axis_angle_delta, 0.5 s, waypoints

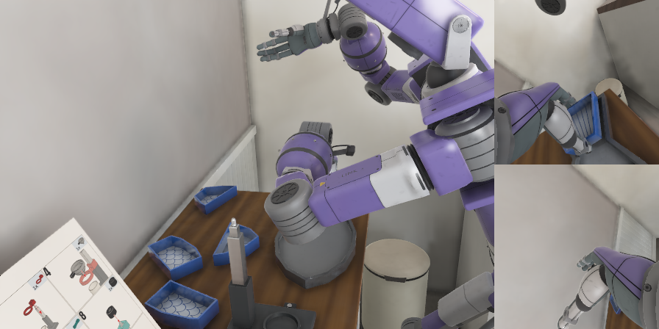R 513 -257 1246, 82 57 -3, 50 -75 -43, 96, tips 15 -12 123, 21 106 124, 4 106 125, -13 107 122. L 348 -187 857, -1 -1 -100, 0 100 -1, 76, tips 15 -3 125, 21 -96 127, 4 -93 126, -12 -93 122. Base. Camera 206 916 1417, 29 -87 -39, -96 -28 -8

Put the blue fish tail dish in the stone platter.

right position: 0.0 0.0 0.0
left position: -0.1 0.0 -1.3; rotation: -0.72 -0.03 0.69 0.7; gripper: 6.2; thumb: -0.1 -1.5 0.0; index: 0.0 0.3 0.1; middle: 0.1 0.8 0.0; ring: 0.0 0.3 0.0
base: 0.0 0.0 0.0
